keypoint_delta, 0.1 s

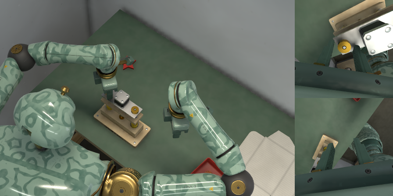R 144 1292 642, -1 100 0, 10 0 -100, 42. L -81 1382 831, 0 100 0, 25 0 -97, 42. Base. Camera 1578, 4 86 50, 100 -4 0

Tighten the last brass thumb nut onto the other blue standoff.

R500500500 L491461505 B500500500
